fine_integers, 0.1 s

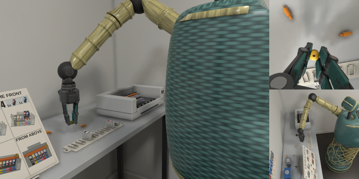R 698 32 74, 0 1 -100, -42 -91 -1, 20. Base. Camera -109 667 409, 56 -81 -20, -82 -57 -2
69756,3185,7393,-30609,6821,3,1965,0,0,0

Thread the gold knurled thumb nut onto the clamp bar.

69821,-330,10771,-30827,5748,9,0,1,2,2
